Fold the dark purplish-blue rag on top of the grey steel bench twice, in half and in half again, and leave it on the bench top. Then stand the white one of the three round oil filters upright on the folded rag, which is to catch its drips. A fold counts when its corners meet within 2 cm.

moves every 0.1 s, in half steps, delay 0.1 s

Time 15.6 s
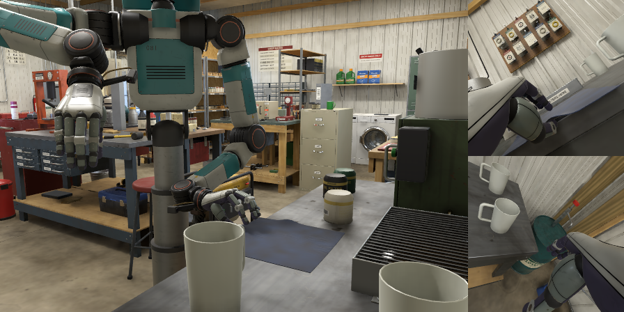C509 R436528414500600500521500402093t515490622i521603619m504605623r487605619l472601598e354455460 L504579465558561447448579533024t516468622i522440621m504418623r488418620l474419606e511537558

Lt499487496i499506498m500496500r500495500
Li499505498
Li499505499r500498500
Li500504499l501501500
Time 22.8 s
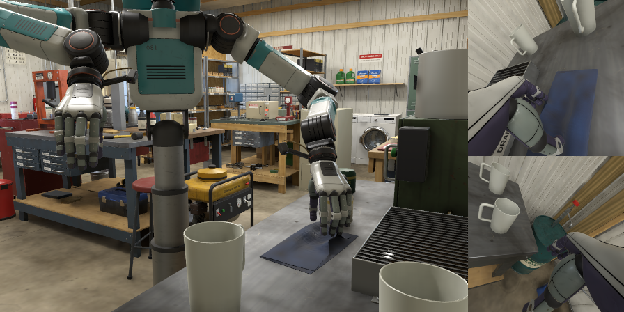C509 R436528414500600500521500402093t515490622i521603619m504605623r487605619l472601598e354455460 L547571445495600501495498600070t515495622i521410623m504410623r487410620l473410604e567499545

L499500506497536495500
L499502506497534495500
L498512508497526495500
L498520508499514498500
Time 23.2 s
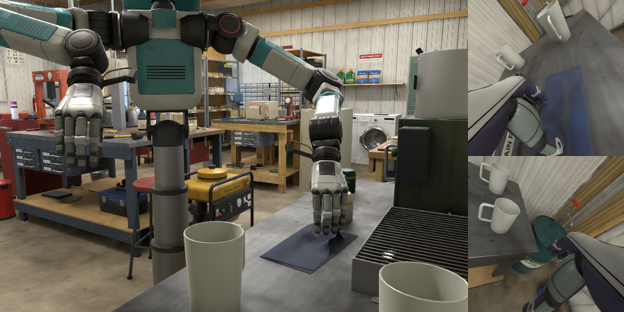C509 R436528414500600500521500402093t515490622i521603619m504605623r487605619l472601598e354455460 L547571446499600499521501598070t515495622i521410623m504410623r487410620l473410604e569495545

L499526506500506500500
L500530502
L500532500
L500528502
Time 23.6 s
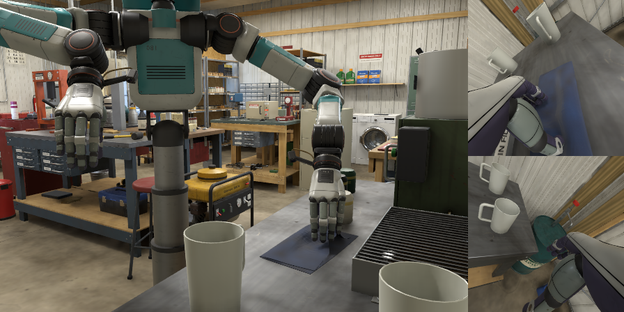C509 R436528414500600500521500402093t515490622i521603619m504605623r487605619l472601598e354455460 L546577447500600499525501597070t515495622i521410623m504410623r487410620l473410604e568498544

L498516501
hold
hold
hold
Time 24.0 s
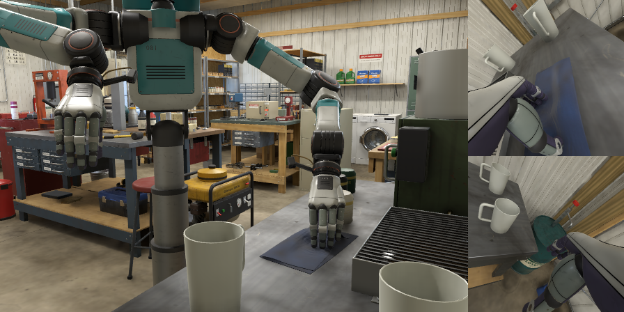C509 R436528414500600500521500402093t515490622i521603619m504605623r487605619l472601598e354455460 L546579447500600499525501597070t514495622i521410623m504410623r487410620l473410604e567498543

L501488502m501500500
L501472502t501500500
L505464497498508500500
L507472496500516500500
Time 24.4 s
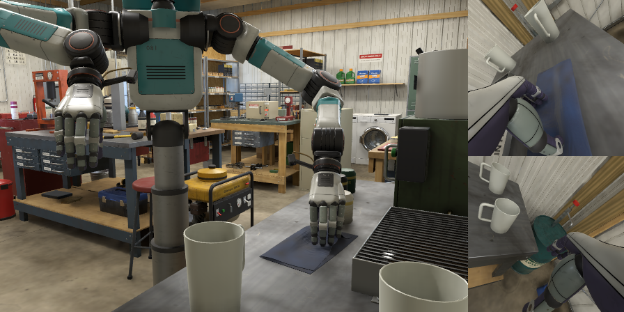C509 R436528414500600500521500402093t515490622i521603619m504605623r487605619l472601598e354455460 L547576447500600499526501597070t515495622i521410623m504410623r487410620l473410604e569496544

L512482493502524500500
L514492491502530500500
L514498491502534500500
L512500491500536498500
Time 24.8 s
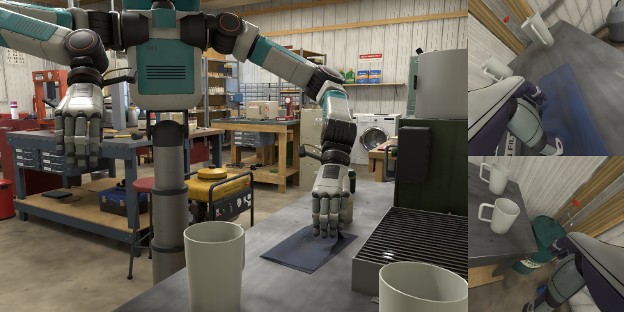C509 R436528414500600500521500402093t515490622i521603619m504605623r487605619l472601598e354455460 L549573445500600500544500590070t515495622i521410623m504410623r487410620l473410604e569494540

L512502493500534498500
L510506492500532500500
L509514496500520500500
L505522497500508500500
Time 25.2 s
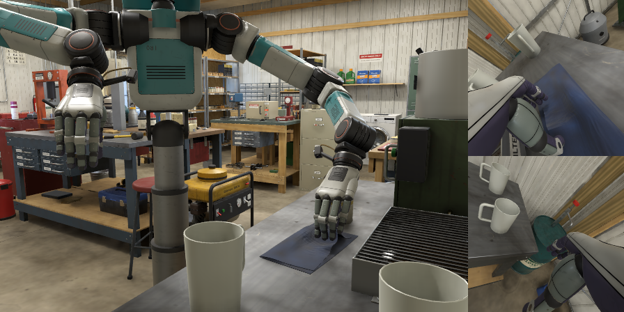C509 R436528414500600500521500402093t515490622i521603619m504605623r487605619l472601598e354455460 L552574443500600500564499577070t515495622i521410623m504410623r487410620l473410604e567496535

L502526499
L502526500
L500516500
hold
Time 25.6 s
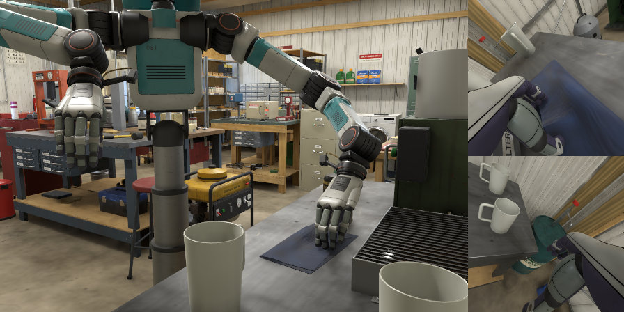C509 R436528414500600500521500402093t515490622i521603619m504605623r487605619l472601598e354455460 L552579443500600501565499576070t515495622i521410623m505410623r487410620l473410604e564499533

L500502502m499500500
hold
Lt500501500i500498500m499498501r500498500l500498499
L503502503t500505500i500495499m499493500r500495500l499496498
L505502505500502500500t500510500i500492498m499488500r500492500l499493497
L507502506t500514499i500491498m500484499r500493500l499493497
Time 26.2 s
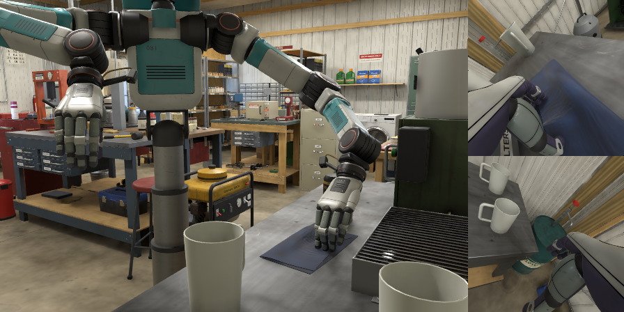C509 R436528414500600500521500402093t515490622i521603619m504605623r487605619l472601598e354455460 L553579443501600500566499575075t515498622i521407622m504408623r487406620l472407603e564499533

L507502506500502498500t500513499m500486499r500494500
L506502508500504498500t500509499m500490499r500496500
L504502507t500502500
L505502505502502500500t500496501i500501500m500499500
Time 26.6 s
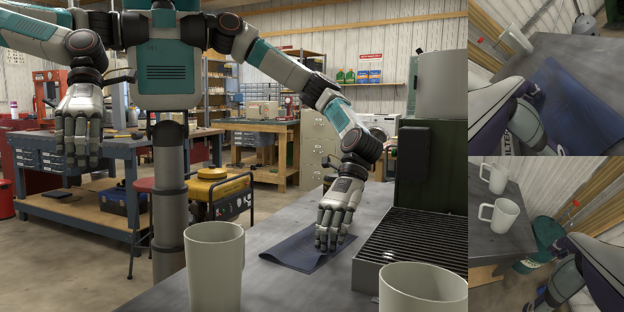C509 R436528414500600500521500402093t515490622i521603619m504605623r487605619l472601598e354455460 L554580444501600500567499574093t515512621i521400620m503393622r487399620l471401600e565499534

L503500503t500488502i500504501m501505501r500504500l501503501
L501500502500502500500t501481502i500508502m501509502
Lt501473501i500511502m501512502
Lt501476500i500510502m500510501r500502500l500501501
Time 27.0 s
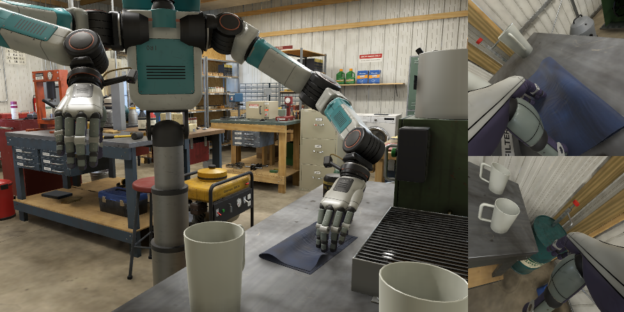C509 R436528414500600500521500402093t515490622i521603619m504605623r487605619l472601598e354455460 L555579445501600500568499573085t515500623i521405621m504396623r487402620l472404601e565499534

L500504500t501484499i500509502m500511500r500504500l500503502
Lt501494499m500509500r500508500l500506503
Lt500501499i500503500r500509500l500508503
Lt500504499r500508500
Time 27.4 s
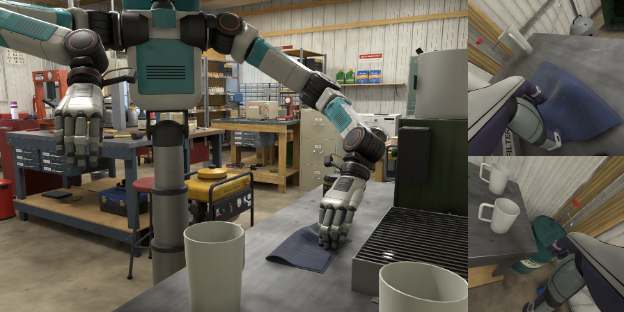C509 R436528414500600500521500402093t515490622i521603619m504605623r487605619l472601598e354455460 L555579445501600500568499573060t516485623i521413623m504407623r487408620l472408603e565499533

Lt500505500l500504501
Lt500505500i499500500r500503500l500502501
Lr500502500l500502501
Lt500503500r500502500
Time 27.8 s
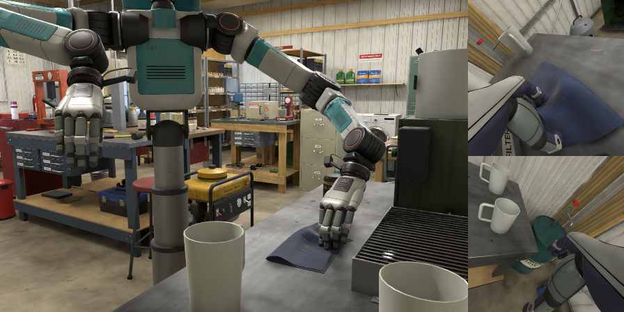C509 R436528414500600500521500402093t515490622i521603619m504605623r487605619l472601598e354455460 L555579445501600500568499573064t515490622i521414623m504407623r487414620l472413605e565499533

hold
Li501500500m500503500l500501500
L503500505494500507500t500502500i501499500r500499500l500499500
L504496507484500517500t500503500i500498500r500496500l500497499
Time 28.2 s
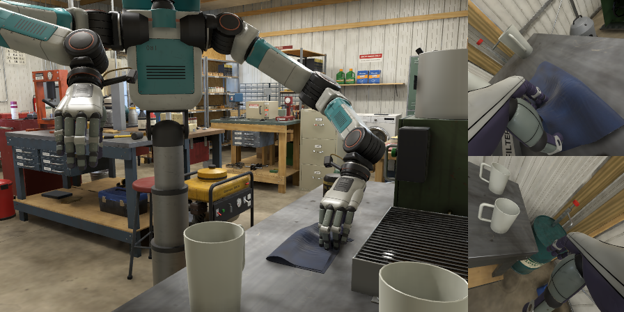C509 R436528414500600500521500402093t515490622i521603619m504605623r487605619l472601598e354455460 L555579445499600498568502573065t515491622i521413623m504409623r487416620l472415605e565499534

L504494507479500522500t500504500i500497500r500494500l500495498
L504494507477500521500l500496498
L506498510485494513500t501505500i500498500e498508524
L507502514495486505500e508496527
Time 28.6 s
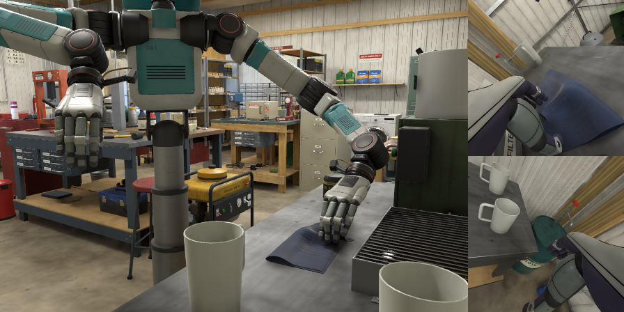C509 R436528414500600500521500402093t515490622i521603619m504605623r487605619l472601598e354455460 L555577446486598484566521572067t514492622i521411623m504410623r487410620l472410604e564502540

L506504518500482502500t501505500
L505504522500478502500t501505500
L507504524500476502500t502506501
L509504525500476500500
